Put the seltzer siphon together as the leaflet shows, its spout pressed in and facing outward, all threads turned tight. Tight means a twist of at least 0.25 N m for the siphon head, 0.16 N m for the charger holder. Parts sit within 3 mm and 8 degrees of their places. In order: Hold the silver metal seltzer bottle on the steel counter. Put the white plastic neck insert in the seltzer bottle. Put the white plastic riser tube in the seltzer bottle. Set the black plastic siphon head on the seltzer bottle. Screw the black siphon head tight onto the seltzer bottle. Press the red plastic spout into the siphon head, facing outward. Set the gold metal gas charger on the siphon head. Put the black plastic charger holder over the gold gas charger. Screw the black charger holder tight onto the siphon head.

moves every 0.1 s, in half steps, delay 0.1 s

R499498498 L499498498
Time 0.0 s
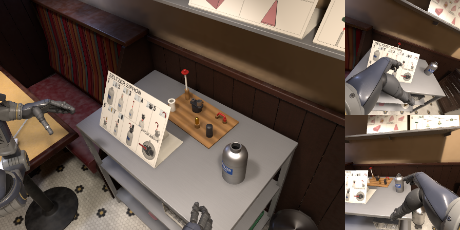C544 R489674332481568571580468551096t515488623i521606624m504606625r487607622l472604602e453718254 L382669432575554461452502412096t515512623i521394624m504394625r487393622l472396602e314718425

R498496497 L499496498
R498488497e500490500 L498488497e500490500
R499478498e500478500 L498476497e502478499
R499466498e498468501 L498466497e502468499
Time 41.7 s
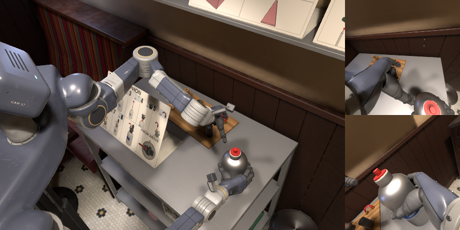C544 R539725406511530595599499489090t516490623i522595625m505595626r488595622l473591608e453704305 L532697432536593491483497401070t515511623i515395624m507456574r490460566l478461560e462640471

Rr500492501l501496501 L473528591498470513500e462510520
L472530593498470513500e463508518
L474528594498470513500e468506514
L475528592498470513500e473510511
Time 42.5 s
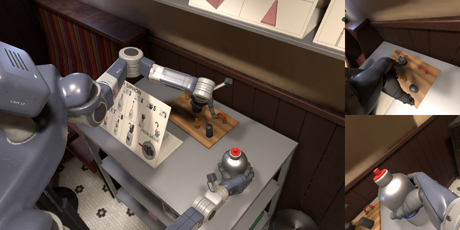C544 R539725406511530595599499489090t516490623i522595625m505595626r488595622l474590608e453703305 L520710475518598500529494404070t515511623i515395624m507456574r490460566l478461560e448644477

L475528592499470512500e505512496
L475528592498470510500e511508495
L475528592498470513500e517510490
L475528589498472513500e527516485
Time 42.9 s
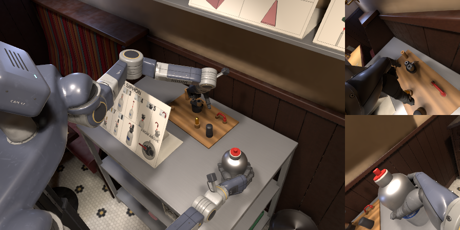C544 R539725406511530595599499489090t516490623i522595625m505595626r488595622l474590608e453703305 L515717496509600500550496414070t515511623i515395624m507456574r490460566l478461560e448647477

L479538573499478509500e531520483
L486546551500484507500
L492540529501490506500
L497530508
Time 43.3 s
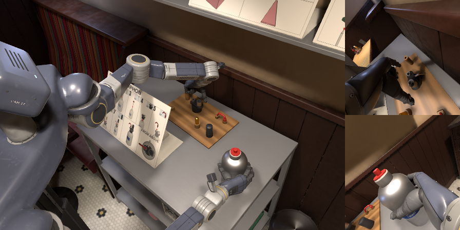C544 R539725406511530595599499489090t516490623i522595625m505595626r488595622l474590608e453703305 L510724511501600499564499423070t515511623i515395624m507456574r490460566l478461560e455651473

L498516499
hold
Rt496544502l499496501
hold
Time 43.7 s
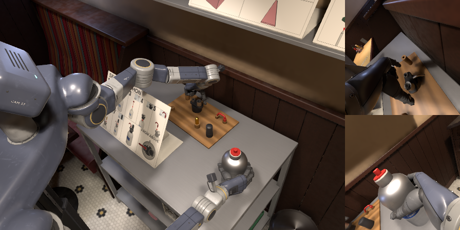C544 R539725406511530595599499489090t516490623i522595625m505595626r488595622l474590608e453703305 L509730514499600499566500425070t515511623i515395624m507456574r490460566l478461560e457654471

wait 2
Li501500500
Li503500501m499500510
Li505499501m498489532
Lt500501500i507499501m499460547
Lm500447538
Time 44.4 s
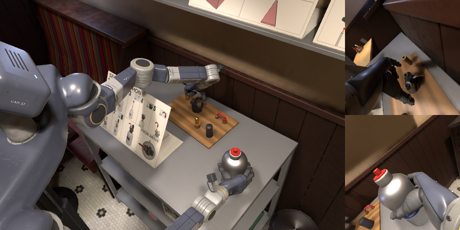C544 R539725406511530595599499489090t516490623i522595625m505595626r488595622l473590608e453703305 L509730514500600500566500425071t515511623i518394624m506456589r490460566l478461560e457654471

Rl501497501 Li503500500m502458517
Lm501473501
hold
Rl500495501 Lm500493499
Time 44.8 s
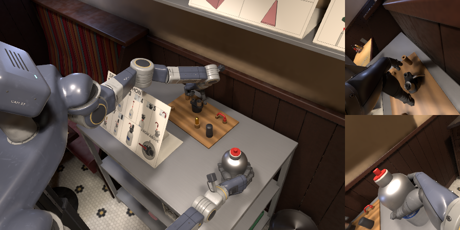C544 R539725406511530595599499489090t516490623i522595625m505595626r488595622l473591608e453703305 L509730514500600500566500425096t515512623i523394624m506404627r490460566l478461560e457654471

R494510501501502503500 L498506499t500495501i500509501m500505500
R493510503501508503500 L498518499m500506500
R494510501501514503500l500497501 L499526497t500493501
R494510498499516502500 L498524499t500496501
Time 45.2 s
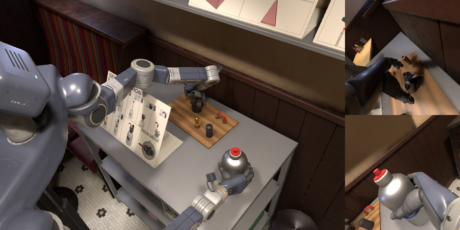C544 R539725407514530594599499486090t515490623i522595625m505595626r488595622l473590608e450704308 L510732514500600500566500425092t515508624i523402625m506399625r490460566l478461560e457655471

R495510497499516502500 L498520499t500492502i500503501m500504501r500500499l500500499
R493512495499516502500 L497518498t500498500i500501500m500502500r499500500l501500500
R495510494499516502500 L498516496t500493501i500504501m500504500r500500499l501500499
R495512494499516502500 L499512497t500489501i500506501m500505500r500500497l501500497
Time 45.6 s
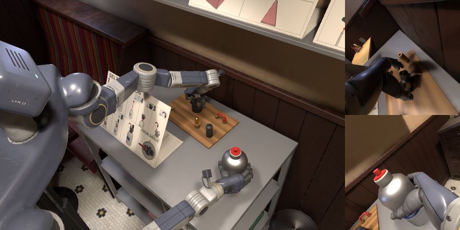C544 R539725407524530592597499475090t515490623i521595625m504595626r488595622l473591608e438706320 L510737514499600499566500425082t515501625i523405626m506403626r490460565l479461559e458658469

R496510495499516502500 L499508497t500503499i500498500m501500500r500500501l500500501
R495512497499516502500 L497506498
R495510497499518502500 L497506498t500508498i500495499m500497500l500500502
R492512497499520502500 Lt500503499
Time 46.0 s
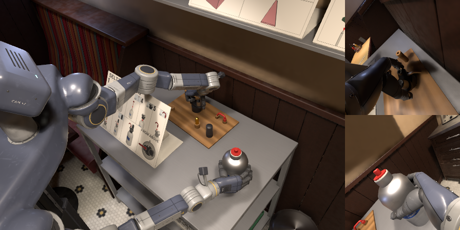C544 R540725406535530589593499464090t515490623i521595625m504595626r488595622l473591608e429703333 L510740514500600500566500425081t515501625i523405626m507404625r490460566l479461559e459659468

R490514500501522503500
R490514500499518504500
R489514502498514503500
R492516502r499493500l501495502
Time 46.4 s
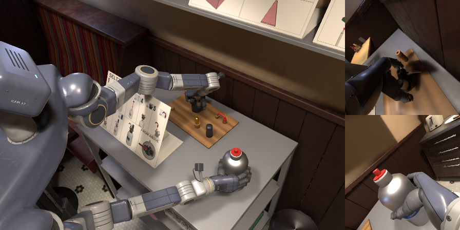C544 R539725406547530583587499451090t515490623i522595625m505595626r488595622l473591608e422694349 L510740514500600500566500425085t515504624i523403625m506403625r490460566l479461560e460659468

hold
hold
Lt500493500i500505500m500505500
Rr500492501l500496501
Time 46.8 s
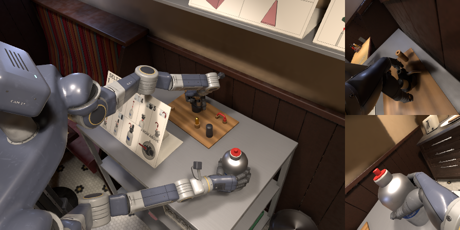C544 R539725406550530581585499448090t516490623i522595625m505595626r488595622l473590609e421691353 L510740514500600500566500425085t515504624i523403625m506403625r490460566l479461560e460659467

L498498499t500494500i500505500m500505500
Lt500494500i500505500m500505500
Lt500494500i500505500m500505500
Lt500497500i500501500m500501500
Lt501487500i500505500m500505499r500500498l500500499
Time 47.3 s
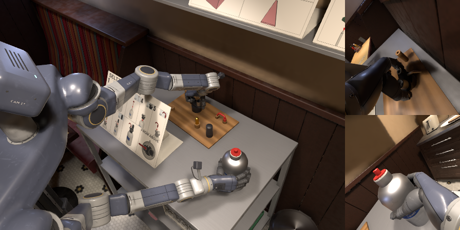C544 R539725406550530581585498448090t516490623i522595625m505595626r488595622l473590609e421691353 L510740514500600500566500425071t515496624i523410625m506410626r490460566l479461560e460660468

Lt501475499i500510501m500510499r500500497l501500497
Lt502468496i499515500m500514498r500500497
Lr500500497l501499497
Li499516500m500516498r500500497
Lr500500497l500500498
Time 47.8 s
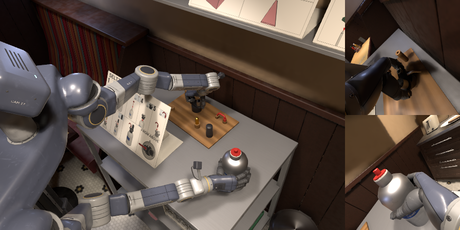C544 R539725406550530581585498448090t516490623i522595625m505595626r488595622l473590609e421691353 L510740514500600500566500425068t515493624i524410625m506410625r490460563l479461557e460659468

L498486499r500500497l500500498
L498466499
L501442488r500499497l500499498
L506422470e484454523
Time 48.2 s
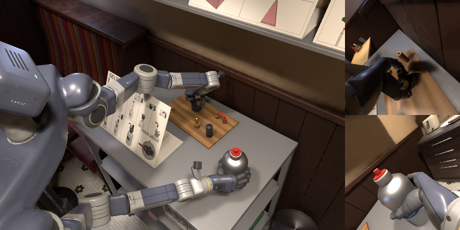C544 R539725406550530581585498448090t516490623i522595625m505595626r488595622l473590609e421691353 L510737514500600500566500425068t515493624i524410626m506410625r490460559l479460554e458658469

L513420446500502500500
L519434423r500499499l500499498
L525448408500504500500
L526454403e519482494
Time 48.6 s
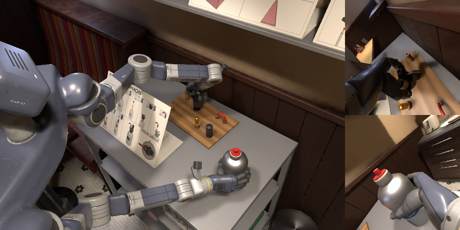C544 R539725406550530581585498448090t516490623i522595625m505595626r488595622l473590609e421691353 L512721503500600500565500424068t515493624i524410626m506410625r490459557l478459552e456650473

L526454403500502500500r499499499e527480489
L524456402497502501500e529482486
L526456403497504501500e538484480
L527454402e540468477
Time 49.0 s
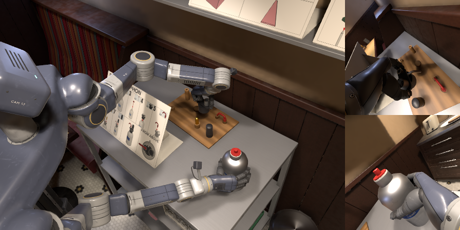C544 R539725406550530581585498448090t516490623i522595625m505595626r488595622l473590609e421691353 L518712482500600500564500423068t515493624i524410626m506410625r490458556l478459551e460646471

L525454401500504500500e549446471
Re503498502 L524456402e552432463
L524456405499502502500e555430453
L524454405499502502500e553432444
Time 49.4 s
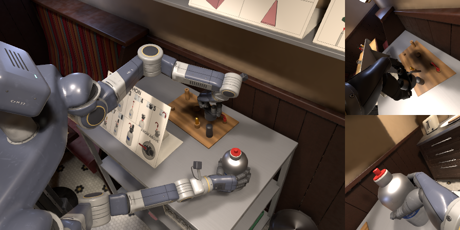C544 R539725406550530581585498448090t516490623i522595625m505595626r488595622l473590609e421690353 L524702461500600500562500421068t515493624i524410626m506410625r490458556l478459551e470635465

L526454403498504499500e547432440
L526454403e545436431
L524454405500502500500e541442424
L524454405499504502500e536450420
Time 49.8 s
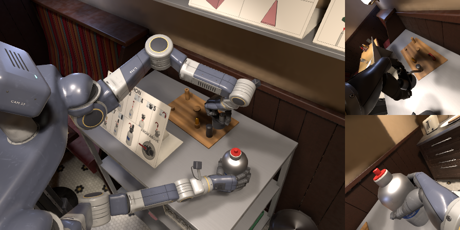C544 R539725406550530581585498448090t516490623i522595625m505595626r488595622l473590609e421690353 L529692440500600500560500420068t515493624i524410626m506410625r490458556l478459551e480620452

L526454403e533466421
L526454403500502500500e531484424
L521466410500502500500e525498432
Rt494544502r501493500 L519484420500504500500e523510438
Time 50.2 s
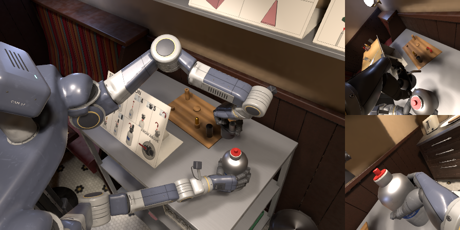C544 R539725406550530581585498448090t516490623i522595625m505595626r488595622l473590609e421690354 L535682418500600500558500419068t515493624i524410626m506410625r490458556l478459551e488612434

L513504443e520518453
L507520473e512518476
L501522491
L498512499
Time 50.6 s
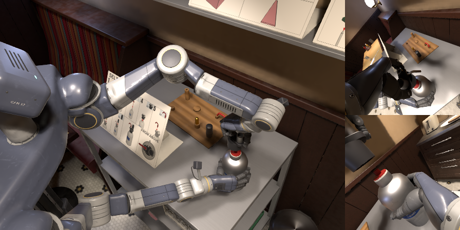C544 R539725406550530581585499448090t516490623i522595625m505595626r489595622l473590609e421690354 L538683406499600500557501418068t515493624i524410626m506410625r490458556l478459551e492615424

L497502501498500499500
hold
hold
L501506498501500498500
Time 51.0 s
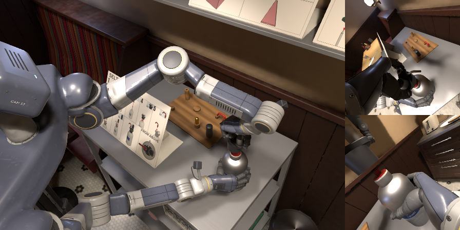C544 R539725406550530581585499448090t516490623i522595625m505595626r489595622l473590609e421690354 L538684406500600500557500418068t515493624i524410626m506410625r490458556l478459551e492616425

L503514495502502497500
L501518496
L498520499
L498522499
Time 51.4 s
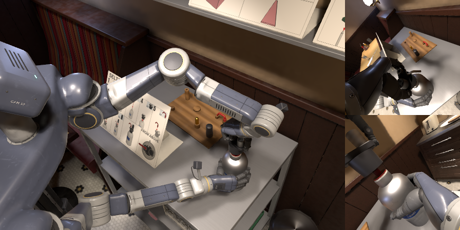C544 R539725406550530581585499448090t516490623i522595625m505595626r489595622l473590609e421690354 L539687405501600501556500417068t515493624i524410626m506410625r490458556l478459551e493617424

L498522499
L498516499
L500510500
L498506499
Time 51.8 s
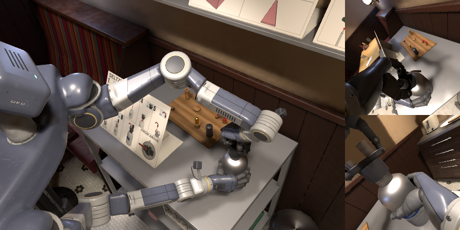C544 R539725406550530581585499448090t516490623i522595625m505595626r489595622l473590609e421690354 L539691405501600500556500417068t515493624i524410626m506410625r490458556l478459551e493620424

L498504499
hold
hold
L498498499
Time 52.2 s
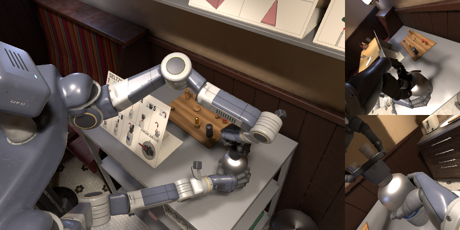C544 R539725406550530581585499448090t516490623i522595625m505595626r489595622l473590609e421690354 L539693405501600501556500417068t515493624i524410626m506410625r490458556l478459551e493621424

hold
L498498499500502500500
L498498499500520500500
L498498499500542500500e493480510
L497498498500568500500
L496498499500588500500e478456531
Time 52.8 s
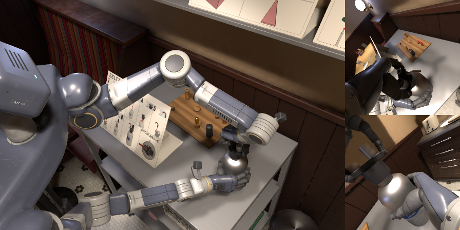C544 R539725406550530581585499448090t516490623i522595625m505595626r489595622l473590609e421690354 L539693405501600500542500409068t516493624i524410626m506410625r490458556l478459551e493618425

L496500499503598499500
L496500499503600499500
L497500501502600501500e464484570
L496500502502600501500e459500581
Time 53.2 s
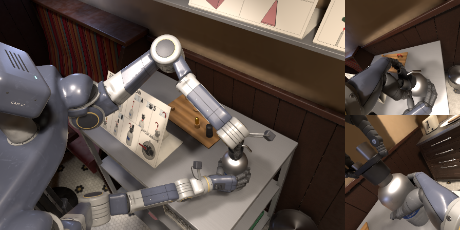C544 R539725406550530581585499448090t516490623i522595625m505595626r489595622l473590609e421690354 L538693405501600500472501404068t516493624i524410626m506410625r490458556l478459551e487610435

L496500502502600501500e451532600
L497500501500596500500e444554602
L497500501501578498500e446548582
L497500501501556498500e459544556
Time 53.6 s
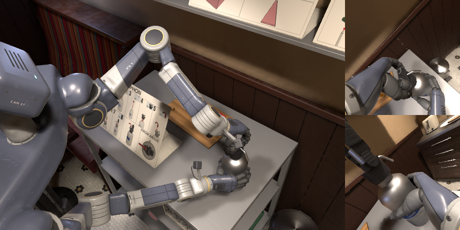C544 R539725406550530581585499448090t516490623i522595625m505595626r489595622l473590609e421690354 L538693405500600500414500450068t516493624i524410626m506410625r490458556l478459551e476615455

L498498499501530498500
hold
hold
Ri499477500r499492501l500497501 Lt500477498i499513500m500512499
